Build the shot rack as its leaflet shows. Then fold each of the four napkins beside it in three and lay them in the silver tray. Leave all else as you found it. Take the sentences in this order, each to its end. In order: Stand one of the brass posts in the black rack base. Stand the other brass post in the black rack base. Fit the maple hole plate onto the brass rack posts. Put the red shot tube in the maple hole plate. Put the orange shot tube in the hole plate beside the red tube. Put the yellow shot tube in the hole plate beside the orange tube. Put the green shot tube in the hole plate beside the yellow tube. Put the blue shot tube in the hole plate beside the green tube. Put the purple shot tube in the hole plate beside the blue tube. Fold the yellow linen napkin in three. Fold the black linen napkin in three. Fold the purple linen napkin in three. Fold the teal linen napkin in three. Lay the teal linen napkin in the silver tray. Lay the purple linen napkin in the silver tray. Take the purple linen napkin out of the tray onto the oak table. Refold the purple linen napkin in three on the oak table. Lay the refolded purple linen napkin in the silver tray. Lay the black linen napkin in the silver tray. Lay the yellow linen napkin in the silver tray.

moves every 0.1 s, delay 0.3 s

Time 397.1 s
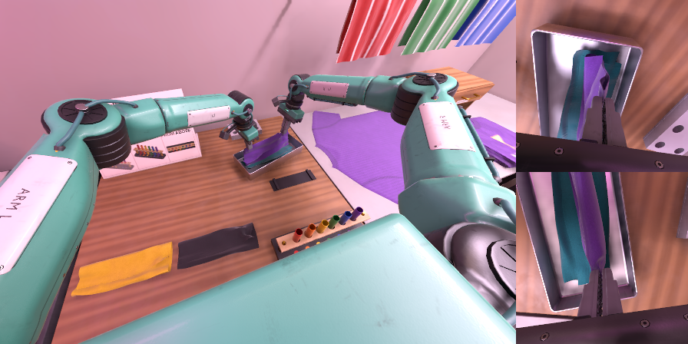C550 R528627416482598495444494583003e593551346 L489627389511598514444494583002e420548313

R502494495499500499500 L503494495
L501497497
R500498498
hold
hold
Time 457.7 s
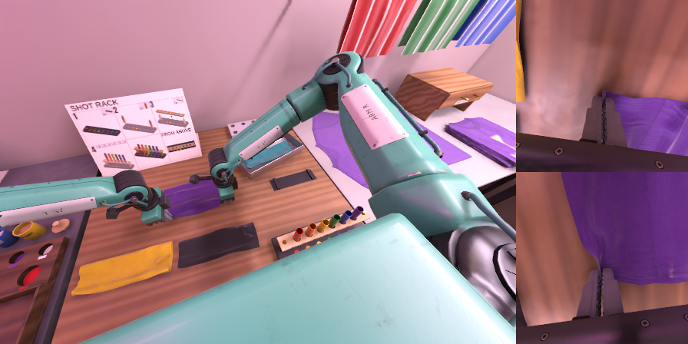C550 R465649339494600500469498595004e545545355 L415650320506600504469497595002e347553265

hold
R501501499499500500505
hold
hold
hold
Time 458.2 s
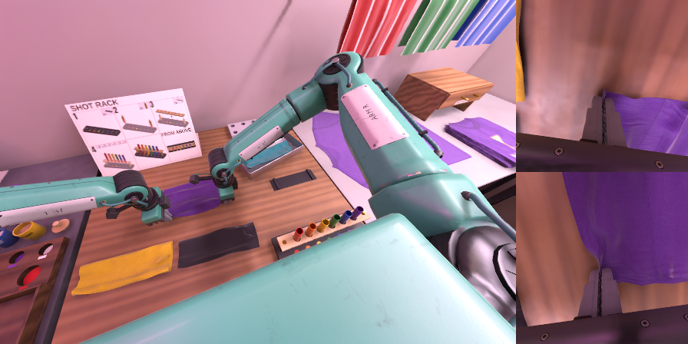C550 R465649339494600501469498595002e545545355 L415650320506600505469497595002e347553265

hold
R500499500499500500500 L501499499498500499500
R500496500498500499500 L500496499497500499500
R500491501496500499500 L500492500496500499500
R500487502495500499500 L500487502495500498500
R500484504494500498500 L500484505494500498500
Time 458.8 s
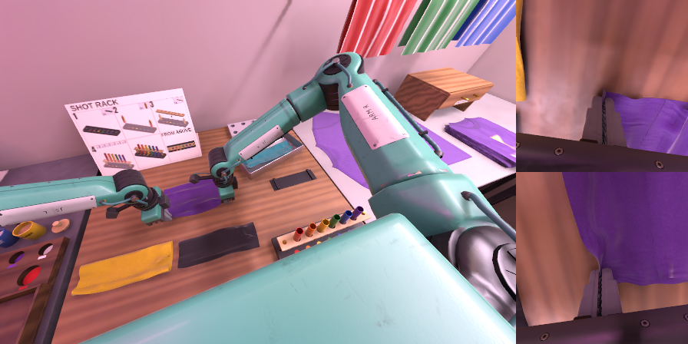C550 R465649339495600499469499595002e545545355 L415650320506600503469499595002e347552265

R498483507492500497500 L498484507493500498500
R497485510492500497500 L497485509492500497500
R497487512492500497500e498502500 L496485512492500497500
R496488513492500497500 L495487514492500497500
R495489515492500498500 L495489516492500497500
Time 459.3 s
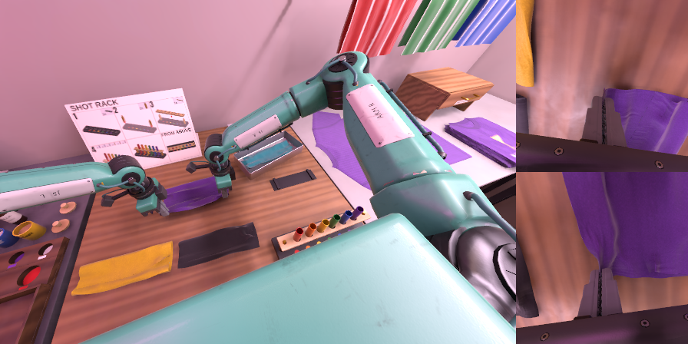C550 R464642342498599487469512594002e547544355 L414643323510599492469511595002e348550266

R495492516493499498500 L495492517492500498500
R495495518493500497500 L495495518492500498500
R494498518492500497500 L494497518492500497500e514503520
R493500518492500497500 L494500518492500497500e514506519
R494502517493500497500 L494502519493500498500
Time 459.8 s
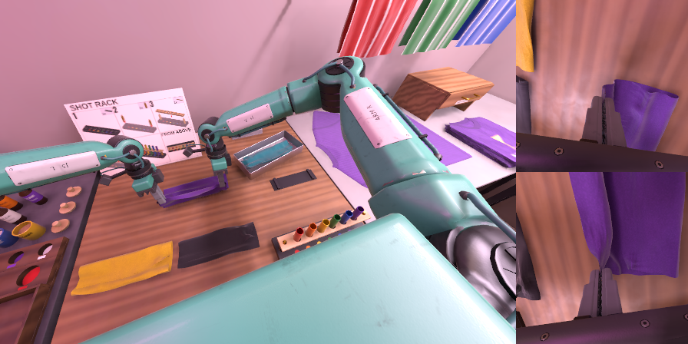C550 R461636350503596473470527591002e546546355 L411637331515596476470527591002e351550272

R495505517493500498500 L494505518493500498500
R495508516492500498500 L494507516493500498500
R495510515493500497500 L495509515492500498500
R496510511494500497500 L496510512493500498500
R498509508494500498500 L497509509495500498500
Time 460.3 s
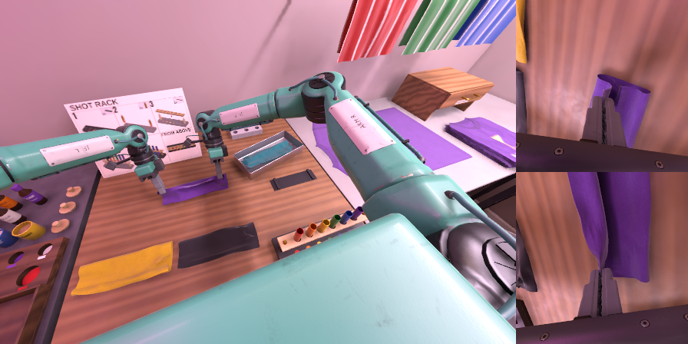C550 R458637360508591458472542586002e538554355 L407638342520591462472542586002e359554281

R499507505496500499500 L499507505496500499500
R500505503498500499500 L500504503497500500500
R500502501
L500500499500500500500
hold
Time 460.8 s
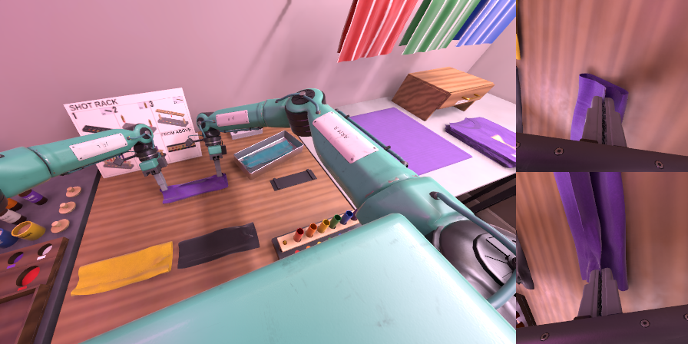C550 R456642365511585449474552581002e529563353 L406643347523585453473552581002e367561289

hold
hold
R501498500502500501540 L501498500502500501540
R501497500505500502540 L501497501506500502540
R500496500509500504538 L500496501510500503535
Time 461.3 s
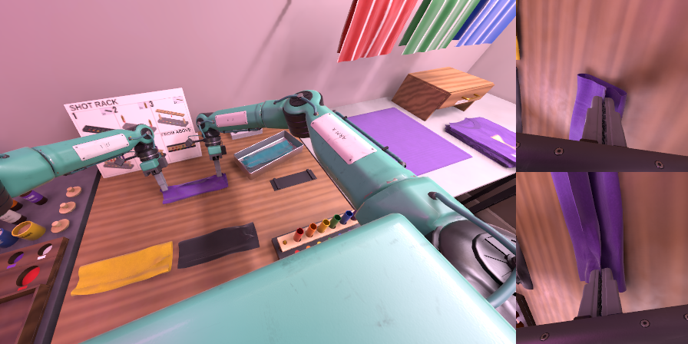C550 R456643366511585448474553581002e528564352 L405644348523585452473553581002e368562290

R500495501512500505500 L500495501512500504500
R500494502513500505500 L500494502513500505500
R500494502513500504500 L500494502513500504500
R500496502511500504500e507485501 L500495502511500503500
R500497501507500503500 L500497501507500503500e497492496
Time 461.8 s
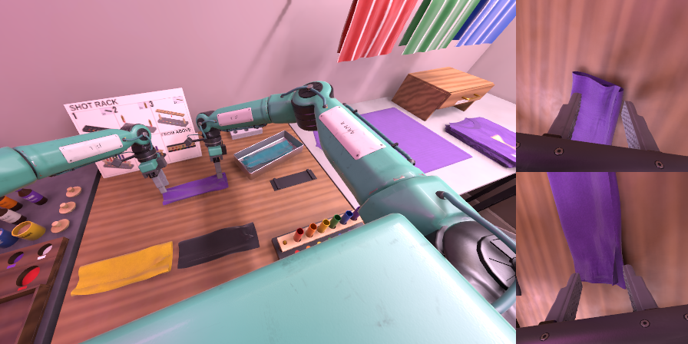C550 R456642367507592462471539588050e533559354 L405642349518592466471538588049e364558286

R500498500503500501500 L500498500503500502500
L501498500501500500500
hold
R501499499
hold
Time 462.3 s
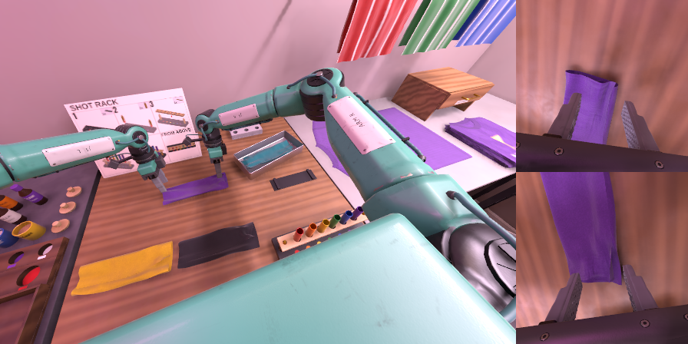C550 R455640368503597475470525592050e537552355 L405641350514597479470524592049e359553282

hold
R502499499
hold
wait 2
R501499499501503500489 L500499499500497501489
R502499499501506500500 L500499498500494501500
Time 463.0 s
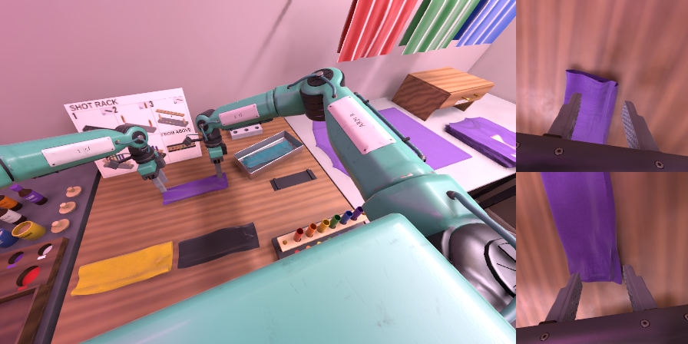C550 R456640368503597475470525592050e537552355 L405641350514597479470524592049e359553282

R502498498501510499500 L501498498501490502500
R502497498502513498500 L501497497501487502500
R502497497502515498500 L501497497500485502500
R502497497502516499500 L501498497500484502500
R502497498501516499500 L501498497500483502500
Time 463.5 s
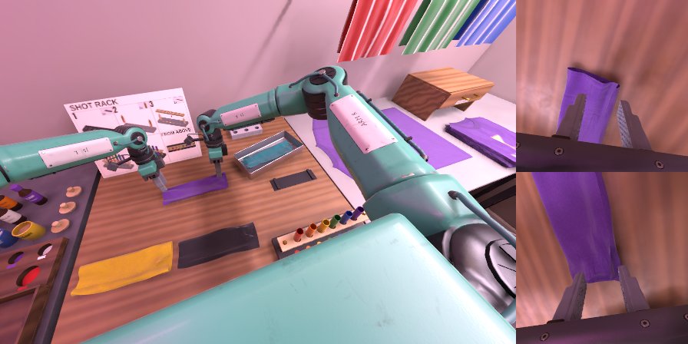C550 R456640367501597476481524595039e538551355 L405641349515597481459523588038e359552281

R502498498501516499500 L501497497500483503500
R502498498502516498500 L501497497501484503500
R502497498502516498500 L501497497501484502500
R502497497502516498500 L501498496500484502500e499495498
R503499497501516498500 L501498497500484502500e500494499
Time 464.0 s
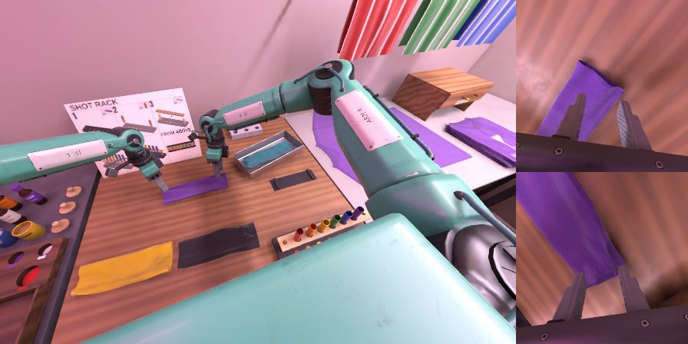C550 R457639366497598480511521597039e541548355 L405640348515598486433520572038e357550278

R503499498501516499500 L501498497500484502500
R502499498502516499500 L501499497500483502500
R502499497502516498500 L501499497501483503500
R502500497502516498500 L501500497501484503500
R502499498502515499500e496493499 L500500497500484502500
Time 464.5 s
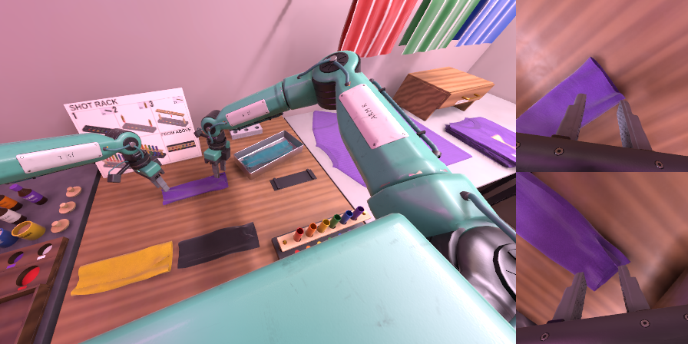C550 R457638366494599484540517590039e543544354 L405639347515599491414517548038e355547276

R502500498501515498500 L501500497500484502500
R502501497501516498500 L501500497500484502500
R502501497502516498500 L501501497500484502500
R502500498502516499500 L501501497501484503500
R503501498502516499500 L501500497501484503500
